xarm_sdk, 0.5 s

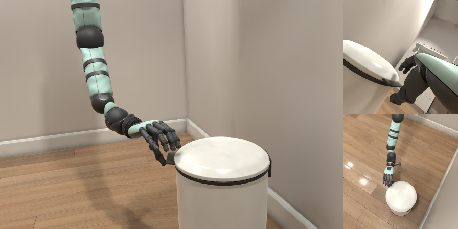R 445 111 369, 71 23 -67, 63 20 75, 68, tips 15 5 125, 24 88 125, 5 89 125, -14 88 122, -36 85 110. Base. Camera 1151 -156 688, -89 36 -27, 38 92 -5
arm.set_servo_cartesian([445.0, 110.6, 369.0, 131.7, 0.0, 107.8])
arm.set_gripper_position(601)
arm.move_thumb(15.1, 5.4, 124.6)
arm.move_index(24.2, 88.0, 125.3)
arm.move_middle(5.0, 88.7, 125.3)
arm.move_ring(-14.5, 88.2, 121.7)
arm.move_little(-36.0, 84.8, 110.3)
base.move(0.0, 0.0, 0.0)

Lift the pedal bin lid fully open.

arm.set_servo_cartesian([459.9, 123.7, 369.1, 131.8, 0.0, 107.8])
arm.set_gripper_position(557)
arm.move_thumb(15.1, 7.4, 124.6)
arm.move_index(24.2, 85.9, 125.3)
arm.move_middle(5.0, 87.2, 125.3)
arm.move_ring(-14.5, 84.7, 121.7)
arm.move_little(-36.0, 85.3, 109.3)
base.move(-0.1, 0.1, 0.0)
